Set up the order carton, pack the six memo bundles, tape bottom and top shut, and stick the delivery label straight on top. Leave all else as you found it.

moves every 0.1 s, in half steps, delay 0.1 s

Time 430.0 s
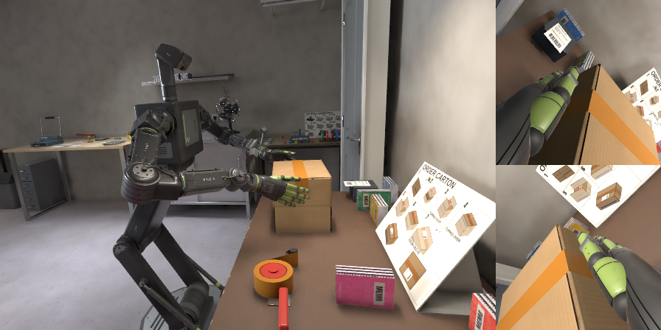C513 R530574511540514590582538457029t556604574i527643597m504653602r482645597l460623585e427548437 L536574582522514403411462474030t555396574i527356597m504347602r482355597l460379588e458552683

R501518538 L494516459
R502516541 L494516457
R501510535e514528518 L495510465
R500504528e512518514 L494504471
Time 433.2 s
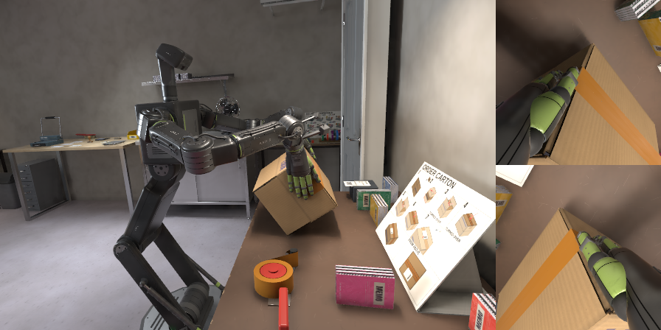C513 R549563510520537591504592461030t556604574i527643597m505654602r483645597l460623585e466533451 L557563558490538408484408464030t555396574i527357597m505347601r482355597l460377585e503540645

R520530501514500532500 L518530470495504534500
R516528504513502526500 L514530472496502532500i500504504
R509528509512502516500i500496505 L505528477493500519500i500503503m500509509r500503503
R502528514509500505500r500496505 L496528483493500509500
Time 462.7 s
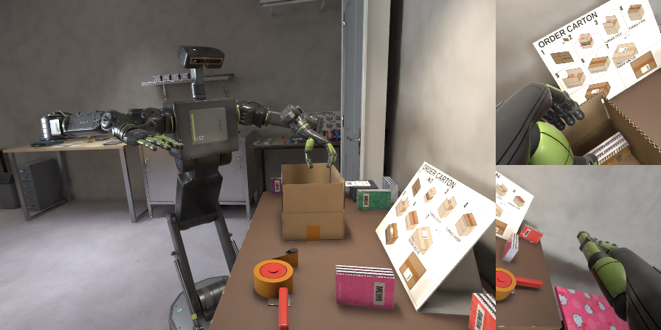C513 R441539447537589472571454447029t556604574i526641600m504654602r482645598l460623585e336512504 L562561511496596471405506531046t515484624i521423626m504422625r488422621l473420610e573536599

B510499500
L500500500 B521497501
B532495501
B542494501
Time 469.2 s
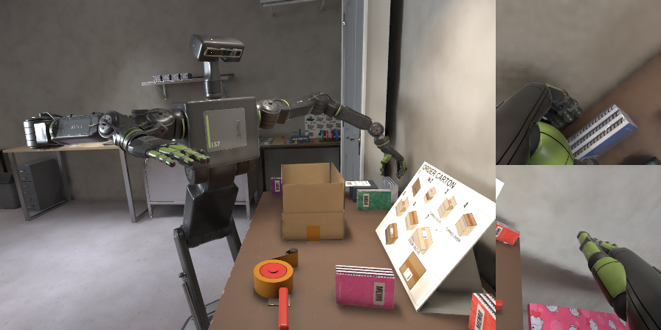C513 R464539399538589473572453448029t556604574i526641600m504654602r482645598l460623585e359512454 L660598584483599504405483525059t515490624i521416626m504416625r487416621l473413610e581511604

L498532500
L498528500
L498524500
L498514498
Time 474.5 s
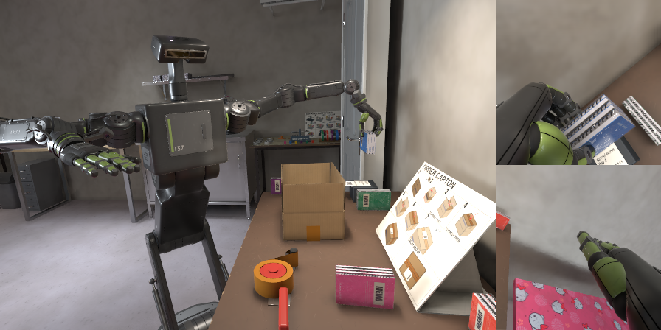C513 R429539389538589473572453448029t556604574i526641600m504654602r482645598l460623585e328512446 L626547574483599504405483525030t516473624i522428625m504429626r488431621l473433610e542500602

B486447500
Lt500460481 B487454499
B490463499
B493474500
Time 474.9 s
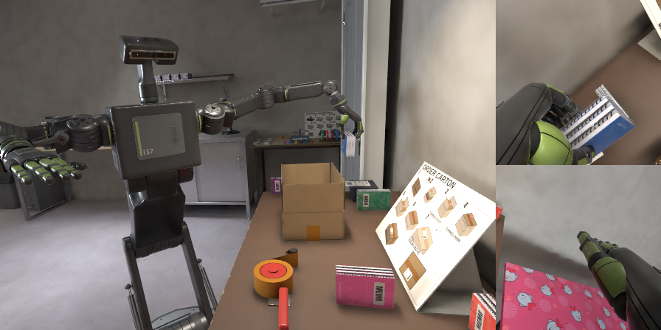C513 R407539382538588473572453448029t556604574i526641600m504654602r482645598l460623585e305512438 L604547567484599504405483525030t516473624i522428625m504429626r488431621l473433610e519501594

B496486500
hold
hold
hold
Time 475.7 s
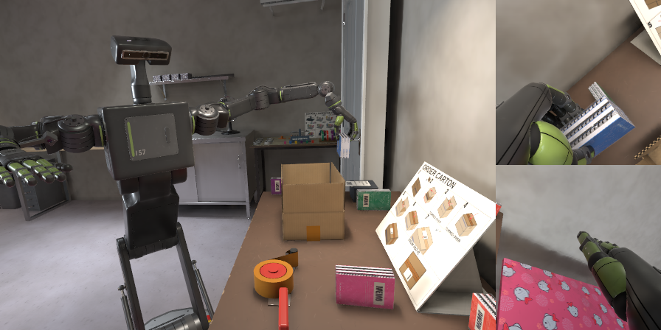C513 R403539381537589472572454448029t556604574i526641600m504654602r482645598l460623585e297512436 L600548565483598504405483525030t515473624i522428625m504429626r488431622l472433610e512500592

hold
hold
hold
L463494477499500494500
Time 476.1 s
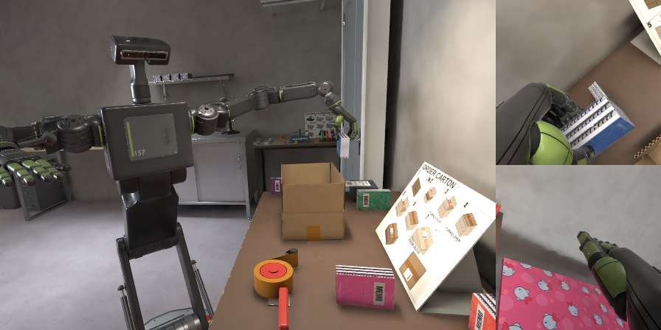C513 R403539381537589472572454448029t556604574i526641600m504654602r482645598l460623585e297512436 L600548565483598504405483525030t515473624i522428625m504429626r488431622l472433610e512501592

L426494451498500488500
L409494445498500486500l501502499
L409496445498500486500
L413498443498500486500
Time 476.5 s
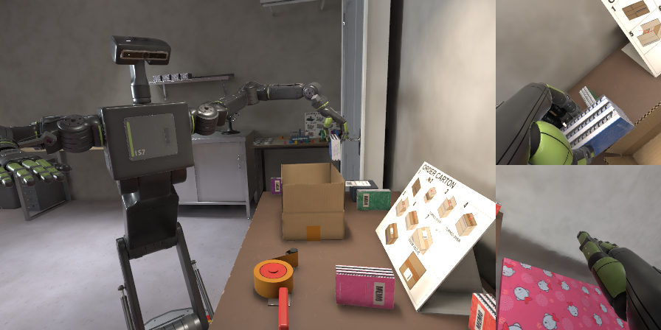C513 R402539381537589472572453448029t556604574i526641600m504654602r482645598l460623585e297512436 L585548556492600503404492525030t515473624i522428625m504429626r488431622l473433609e502495599

L417498444496500485500
L417498444496500487500
L422498449498500488500
L452496467
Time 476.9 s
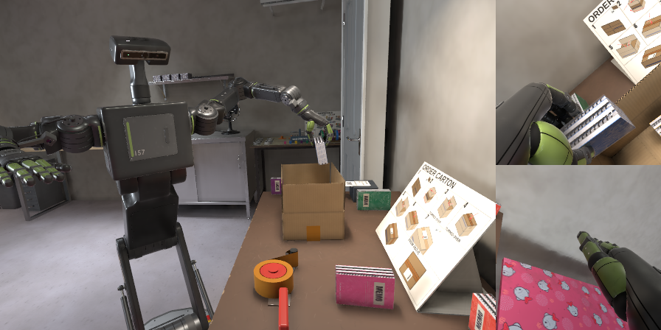C513 R402539381537589472572454448029t556604574i526641600m504654602r482645598l460623585e297512436 L569548545502600501403502525030t515473624i522428625m504429626r488431622l473433609e490488604

L484496488
hold
hold
L500498500
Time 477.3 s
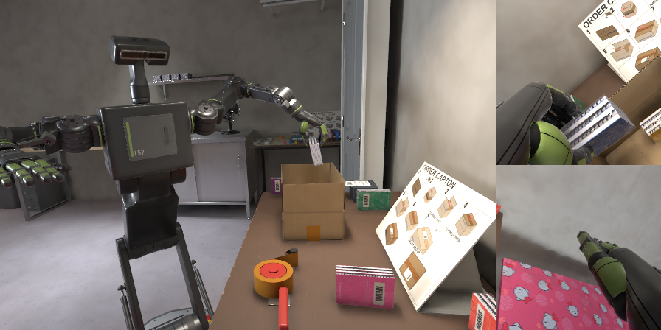C513 R402539381537589472572453448029t556604574i526641600m504654602r482645598l460623585e297512436 L563548541505600501403505525030t515474624i522428625m504429626r488431622l473433609e488487604

hold
L502520498498496498500
L510560499499492494500e522524499
L514586502499492494500
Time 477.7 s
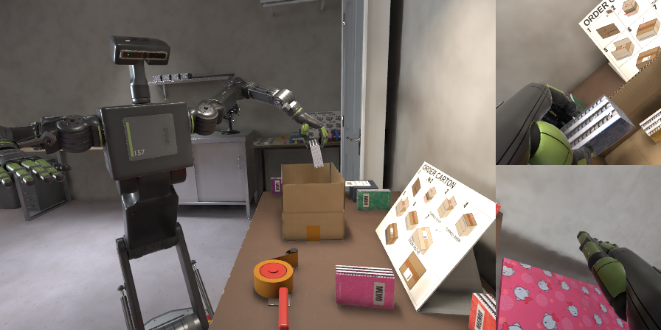C513 R402539381538588472572453448029t556604574i526641600m504654602r482645598l460623585e297512436 L564552541506600500403506523030t515474624i522428625m504429626r488431622l473433609e488488604

L516590504499494496500
L515588508
L511584508
L505582505
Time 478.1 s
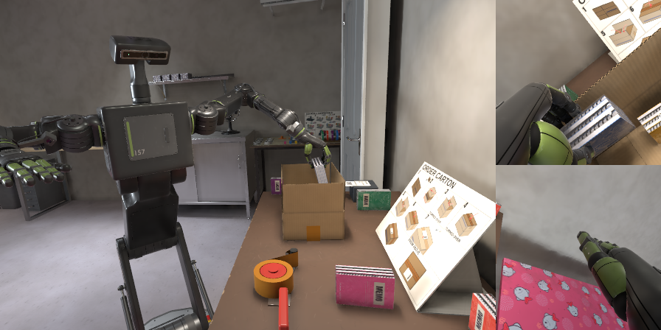C513 R402539381537589472572453448029t556604574i526641600m504654602r482645598l460623585e297512436 L568572542509600500402508520030t515474624i522428625m504429626r488431622l473433609e495495604

L502582502
L500582500
L498580500
L498572500
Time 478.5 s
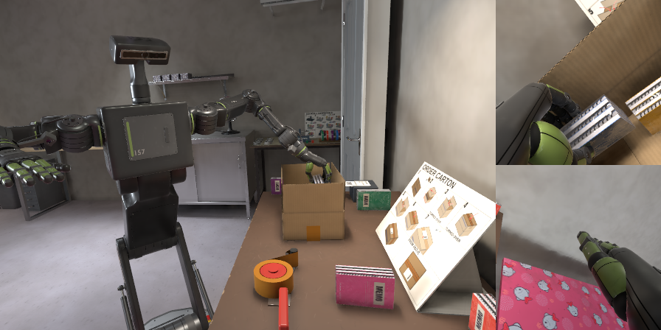C513 R402539381537589472572453448029t556604574i526641600m504654602r482645598l460623585e297512436 L568589543509600500402509520030t515474624i522428625m504429626r488431622l473433609e502502601

L500560500
L502544502r501508497l500501500
L505530507
L505516507
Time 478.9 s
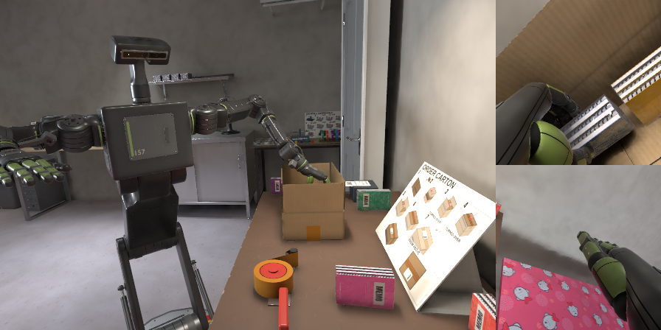C513 R403539381537589472572454448029t556604574i526641600m504654602r482645598l460623585e297512436 L569604543509600500402509520030t515474624i522428625m504429626r488431621l473433609e507509598

L501506504
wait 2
Lt501468488i499519495m501512496r500505499l500501500
Lt500489497i499507499m500504499r500502500
Lt500501500i500499500m500499500r500499500l500499500
Lt500503500i500497500m500497500r500497500l500496500
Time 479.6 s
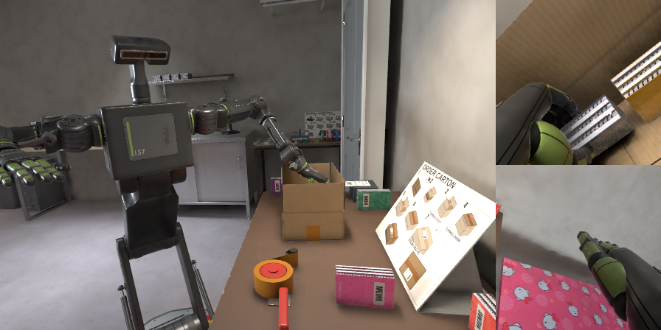C513 R402539381537589472572453448029t556604574i526641600m504654602r482645598l460623585e297512436 L569606544509600500402509520031t515474624i522428625m504429626r488431621l473433609e508510597

L498498500t500504500i501495500m500495500r500495500l500494500
Lt500510500i500491500m500491500r500491500l500488500
Lt500509500i500493500m500490499r500494500
Lt500505500i499499500m500491499
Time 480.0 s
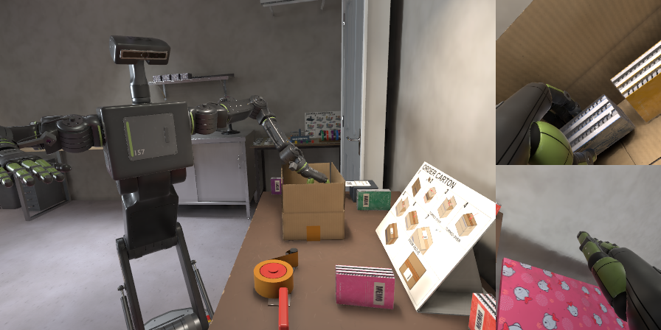C513 R402539381537589472572453448029t556604574i526641600m504654602r482645598l460623585e297512436 L569606544509600500402509520038t515478624i522424626m504426626r488427621l473429609e508510597

L500494498i499503500
L500470498t500499500
L500444500i500503500
L498428500m500499500
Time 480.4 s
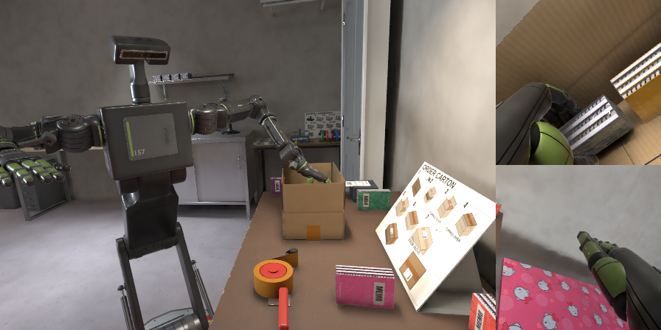C513 R402539381537589472572453448029t556604574i526641600m504654602r482645598l460623585e297512436 L569603544509600500402509520050t515485624i521422626m504418625r488422621l473420609e507509598

L496422497i500501500e472470514
L495418495m500503500e470468514
L493416495m500506500e468464514
L493412495e471462508
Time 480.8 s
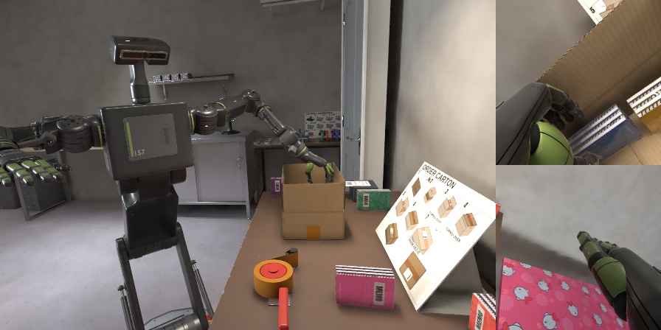C513 R402539381537589472572454448029t556604574i526641600m504654602r482645598l460623585e297512436 L569589544509600500402509520049t515484624i521423626m504417625r488422621l473420609e501501602

L493412493e473464504
L495410493e473466504
L495416493
L497448495
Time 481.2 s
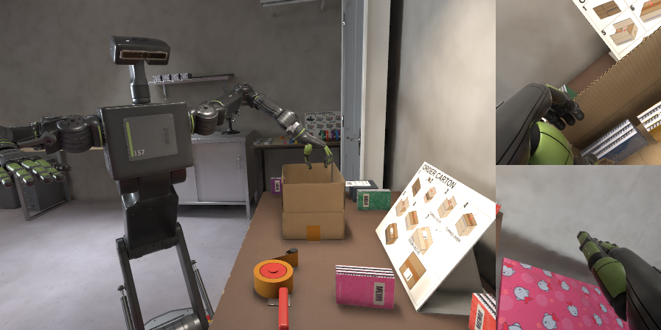C513 R402539381537589472572453448029t556604574i526641600m504654602r482645598l460623585e297512436 L568570542509600500402509520047t515484624i521423626m504422625r488422621l473420609e494493603

hold
hold
L500500500
hold
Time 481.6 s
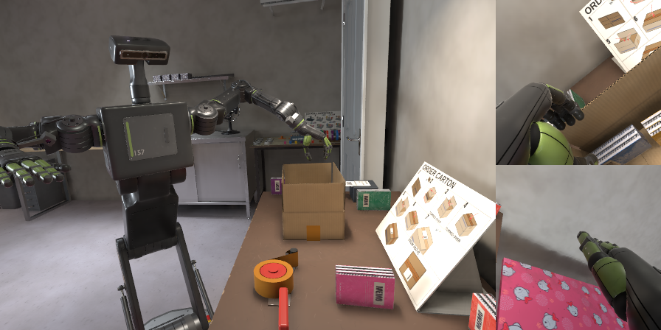C513 R402539381538588472572453448029t556604574i526641600m504654602r482645598l460623585e297512436 L567561542509600500402509520046t515484624i521423626m504422625r488422621l473420609e492491604

B502504507
B506512518
B511521531
B515528543
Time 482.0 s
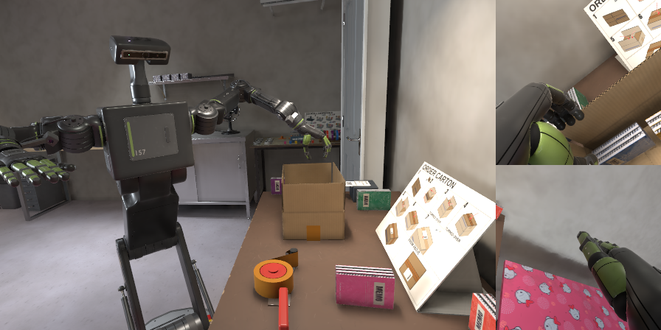C513 R407539381539588473573453450029t556604574i526641600m504654602r482645598l460623585e302512434 L567560546509600500402509517046t515484624i521423626m504422625r488422621l473420609e493491606

B517535553
B520541561
B522546568
B522549573
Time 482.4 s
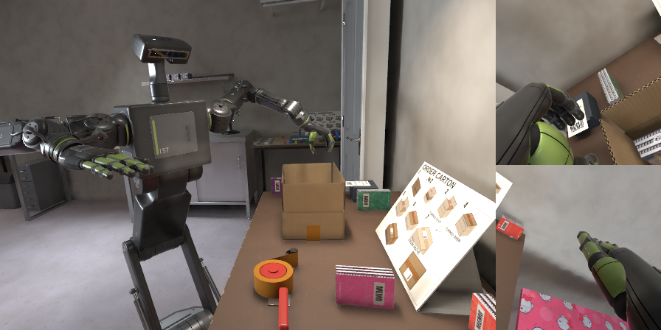C513 R439539384541589479579453460029t556604574i526641600m504654602r482645598l460623585e332512421 L577561568509600502400509504046t515484624i521423626m504422625r488422621l473420609e494491620

B523551576
B523550575
B522548573
B521545567
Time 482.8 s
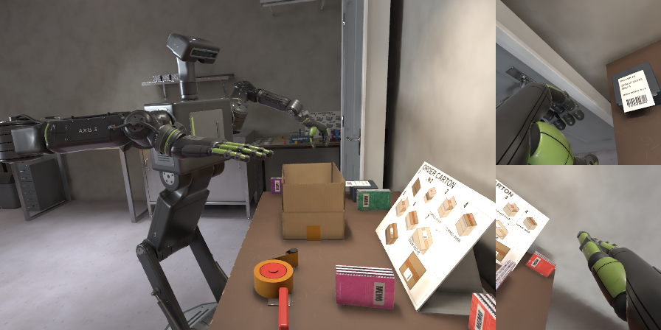C513 R498539401545589490586454481029t556604574i526641600m504654602r482645598l460623585e379512411 L585561615508600504403509479046t515484624i521423626m504422625r488422621l473420609e492491642

B520540561
B517534552
B513528542
B510520530
